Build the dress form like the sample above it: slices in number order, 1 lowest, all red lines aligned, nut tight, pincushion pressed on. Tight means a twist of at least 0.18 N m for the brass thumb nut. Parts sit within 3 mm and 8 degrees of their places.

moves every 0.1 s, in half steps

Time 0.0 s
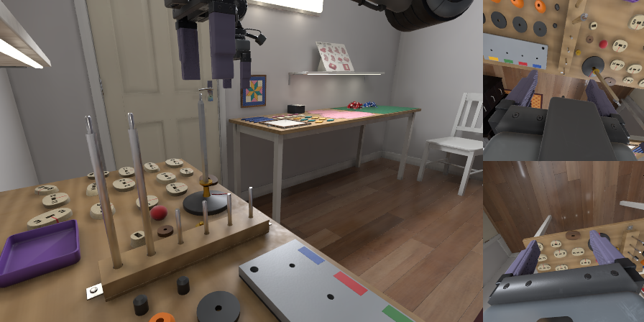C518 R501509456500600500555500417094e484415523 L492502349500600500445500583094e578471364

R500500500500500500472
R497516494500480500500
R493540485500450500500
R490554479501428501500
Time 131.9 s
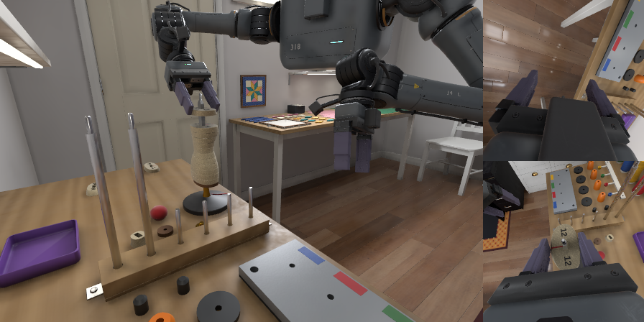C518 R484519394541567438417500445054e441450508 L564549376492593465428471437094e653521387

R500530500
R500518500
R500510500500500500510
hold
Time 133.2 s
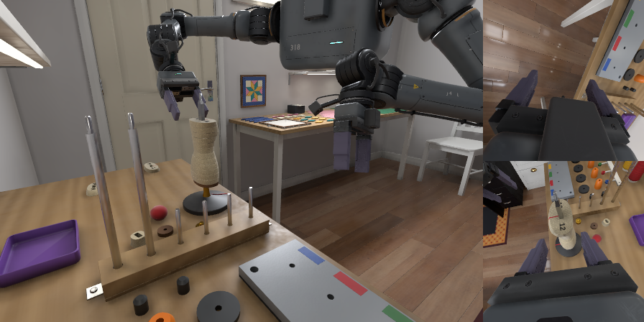C518 R473523410541567438417500445064e442452525 L564549377492594465428471437094e653521387

R438544568500498500500
R437552567
R437554567e510510541
R438552566e509506534
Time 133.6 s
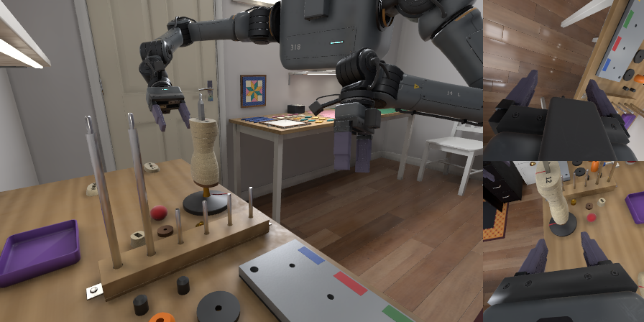C518 R459534425542567438417500444064e445455537 L564549377492593465428471437094e653521387

R438552566501498501500
R437554567
R437552567
R438552566
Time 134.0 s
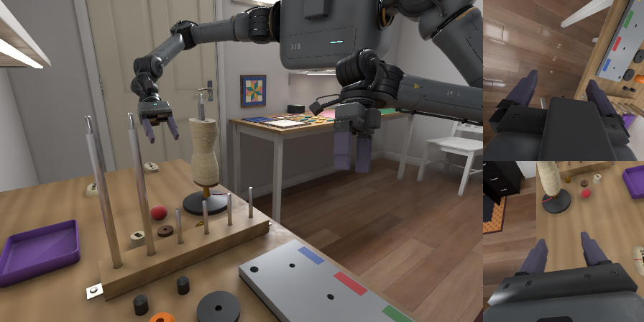C518 R445545440542567439418500443064e447458542 L564549376492593465428471437094e653521387

R438554566500498500500
R437552567
R438550566
R445546558
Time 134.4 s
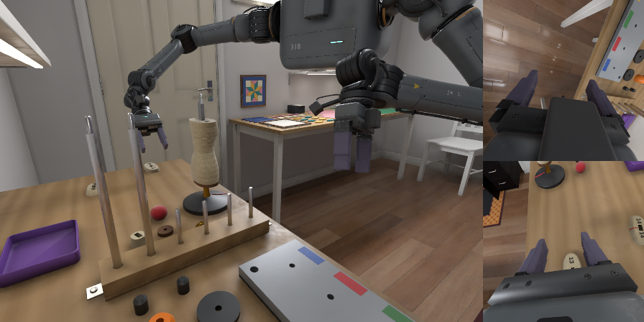C518 R432557455543567439418500442064e447461542 L564549376492593465428471437094e653521387

R457538547
R476522524
R493508507
hold
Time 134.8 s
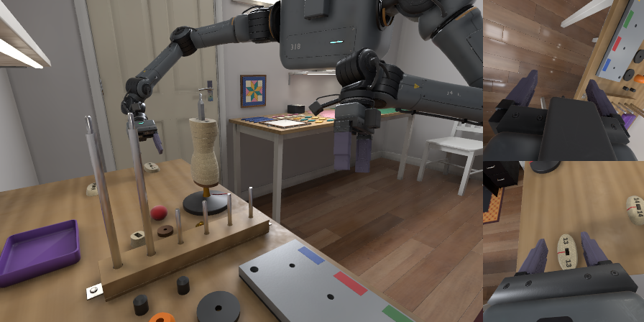C518 R426562461543567439418500442064e446463540 L564549376492593465428471437094e653521387

R500500500
R500504500
R500528500
R500550500500502500500
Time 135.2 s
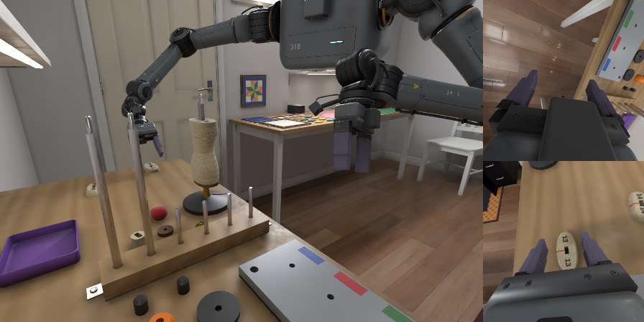C518 R426567461543567439418500443064e446464539 L564549377492593465428471437094e653521387

R501552499
R501542499500502500495
R500526500
R499512501
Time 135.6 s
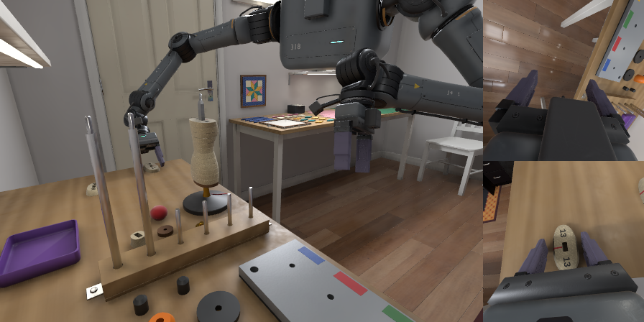C518 R426574461542567439417500444064e446469535 L564549376492593465428471437094e653521387

R500504500
R500504500501502501495
hold
R500504500500500500495
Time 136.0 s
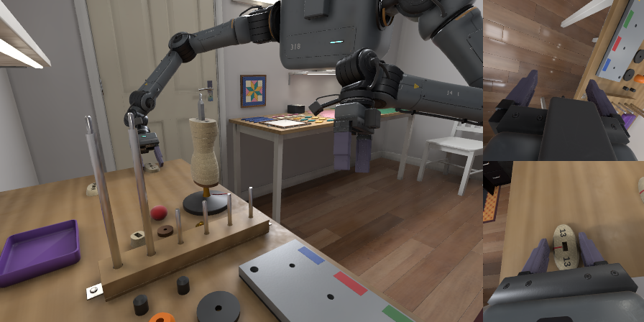C518 R426574461542567438417500444052e446469535 L564549376492593465428471437094e653521387

hold
R501504499501500501495
hold
R503504500500500500495
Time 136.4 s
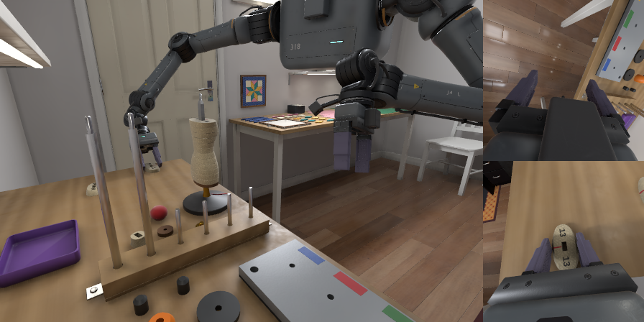C518 R425574461542567439417500444048e446469535 L564549377492593465428471437094e653521387

hold
hold
R506466494
R514428486
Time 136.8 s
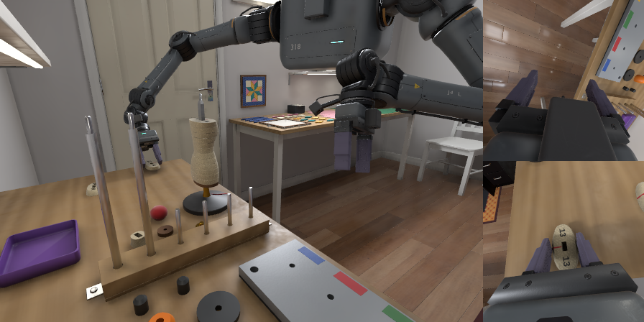C518 R427569460542567438417500444047e446468536 L564549376492593465428471437094e653521387

R528416469
R545422451500500500500
R556428440
R557430439
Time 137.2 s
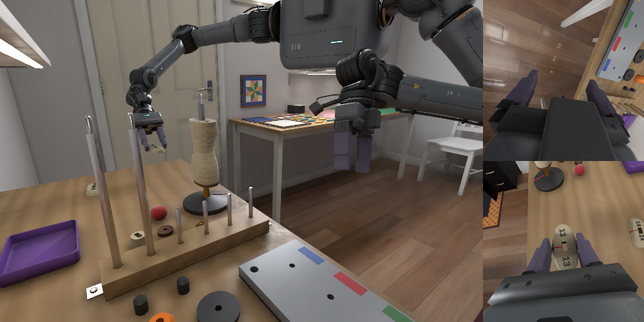C518 R437552449541567438417500444047e448461543 L564549376492593465428471437094e653521387

R553430440
R553430440
R555432439
R555432439
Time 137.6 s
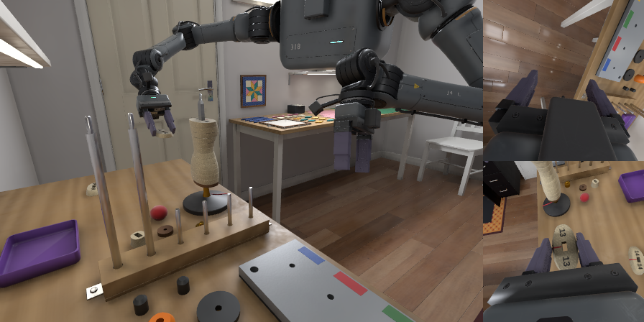C518 R449537436541567439417500444047e448458544 L564549376492593465428471437094e653521387

R555430439
R556430440
R556432440e490480470
R556432440e488474463
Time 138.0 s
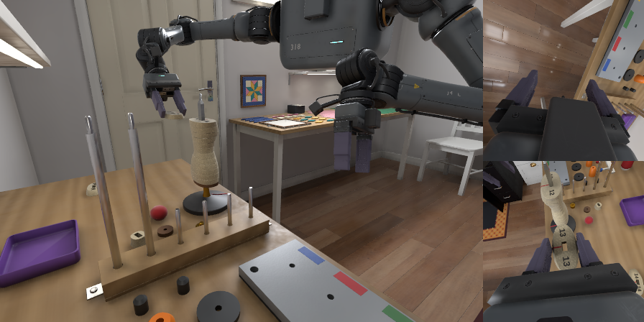C518 R461522423541567438417500444047e446454539 L564549376492593465428471437094e653521387

R555430439499502499500
R552434442
R548442449
R539452457
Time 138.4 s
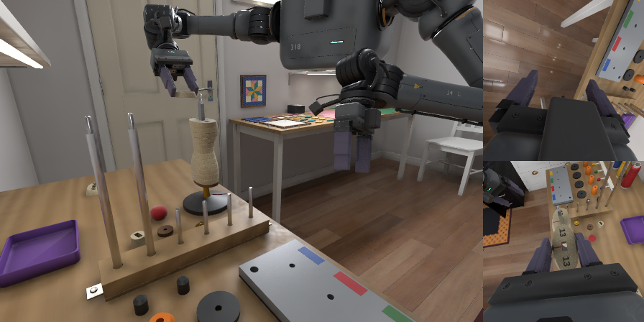C518 R472508410541567438417500445047e443449530 L564549376492593465428471437094e653521387

R524468473
R511484489
R504496496
R501498499
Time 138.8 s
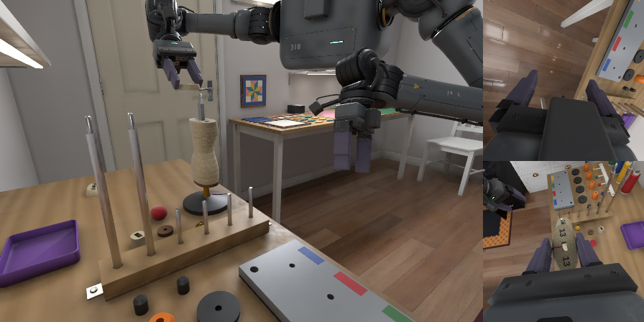C518 R474505408541567438417500445047e443448526 L564549377492593465428471437094e653521387

hold
R500500500
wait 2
R517502477
R531502454
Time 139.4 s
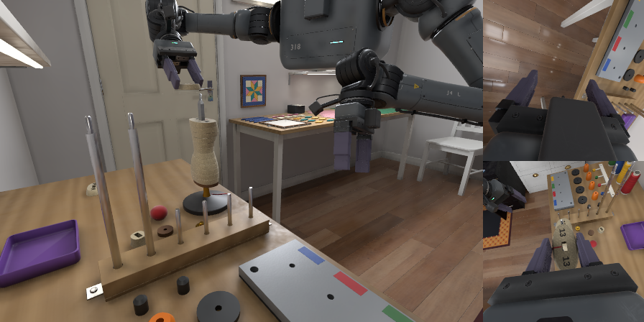C518 R476505406541567438417500445047e442447524 L564549377492593465428471437094e653521387

R535500445
R533500449500500500500e497490441
R527502462
R517502474
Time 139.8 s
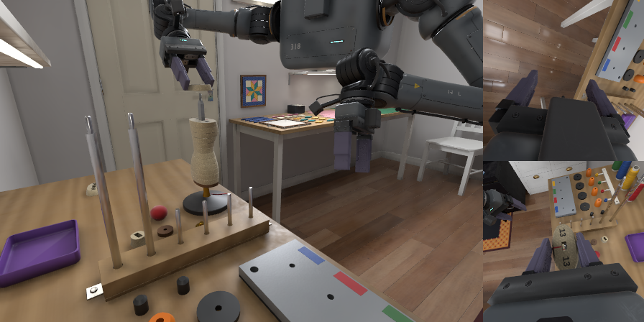C518 R482505396541567438417500444047e441446512 L564549376492593465428471437094e653521387

R510502487
R503504497
R500512500
R499520501
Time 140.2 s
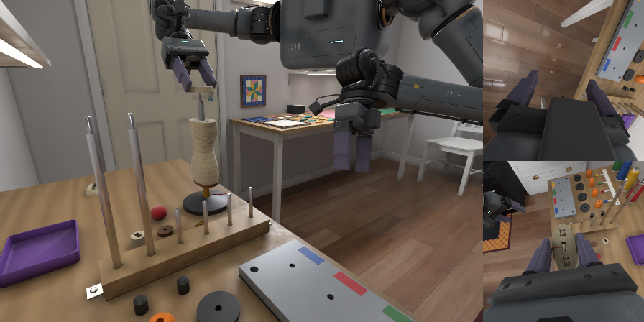C518 R484506393541567438417500445047e441447510 L564549376492593465428471437094e653521387

R501528501
R500532500
R500536500
R500538500
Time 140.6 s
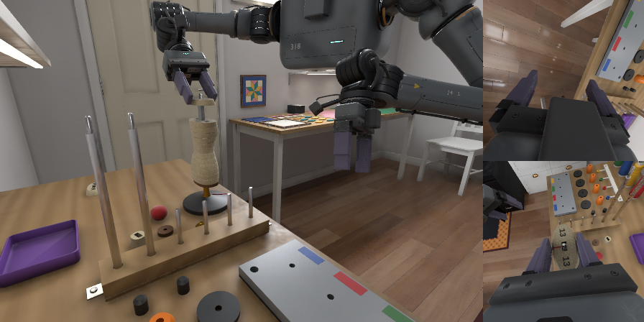C518 R484513393541567438417500445047e441450509 L564549376492593465428471437094e653521387

R500540500
R500534500
R500522500
R499512501500500500516
